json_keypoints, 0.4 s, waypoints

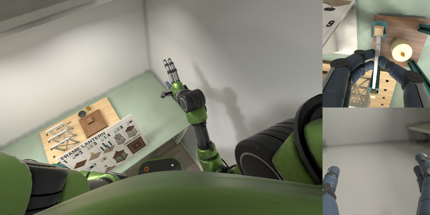R 529 -100 445, 96 25 -7, 7 2 100, 126, tips 0 -75 146, 12 74 147, -12 74 147. L 150 556 164, 5 -9 -100, -44 89 -10, 1, tips 0 10 145, 12 -9 146, -12 -8 147. Base. Head -8 64. Camera 93 -8 977, 43 -6 -90, -14 -99 0
{"right": {"points": [413.1, -131.0, 454.3, 523.5, -101.9, 372.5, 534.1, -99.1, 518.2], "thumb": [0.0, -74.9, 145.6], "index": [11.5, 73.7, 146.7], "middle": [-11.5, 73.7, 146.7]}, "left": {"points": [143.9, 566.4, 283.7, 145.2, 565.3, 163.2, 154.4, 546.8, 165.3], "thumb": [0.0, 9.5, 144.8], "index": [11.5, -8.5, 146.4], "middle": [-11.5, -8.1, 146.8]}, "base": [0.0, 0.0, 0.000], "head": [-0.138, 1.118]}

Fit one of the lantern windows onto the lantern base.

{"right": {"thumb": [0.0, -74.8, 145.6], "index": [11.5, 73.6, 146.8], "middle": [-11.5, 73.6, 146.8]}, "left": {"points": [143.5, 567.0, 286.3, 144.0, 567.7, 165.7, 154.9, 545.7, 168.1], "thumb": [0.0, 11.7, 144.6], "index": [11.5, -11.4, 146.2], "middle": [-11.5, -11.0, 146.6]}, "base": [0.0, -0.1, 0.000], "head": [-0.139, 1.115]}
